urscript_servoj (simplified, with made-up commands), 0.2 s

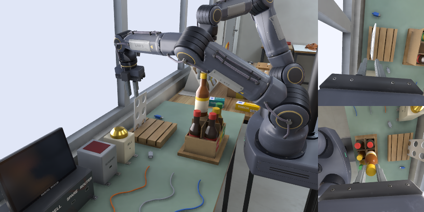R joints -31 32 25 88 -25 80 -27, 360 61 299, 0 0 -100, 100 -1 0, 27. L joints 3 57 29 47 -33 83 -70, 639 124 207, 0 -20 -98, -100 0 0, 22. Torso joints 525. Base. Camera 134 1017 555, 37 -85 -37, -92 -40 2
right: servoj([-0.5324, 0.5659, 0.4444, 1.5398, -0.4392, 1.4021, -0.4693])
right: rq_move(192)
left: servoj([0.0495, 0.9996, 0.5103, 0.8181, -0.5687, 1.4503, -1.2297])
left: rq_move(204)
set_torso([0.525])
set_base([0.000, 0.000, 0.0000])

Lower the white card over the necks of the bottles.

right: servoj([-0.5286, 0.5741, 0.4403, 1.5606, -0.4453, 1.3742, -0.4644])
right: rq_move(254)
left: servoj([0.0543, 1.0123, 0.5054, 0.8424, -0.5719, 1.4157, -1.2217])
set_base([0.000, 0.000, 0.0001])
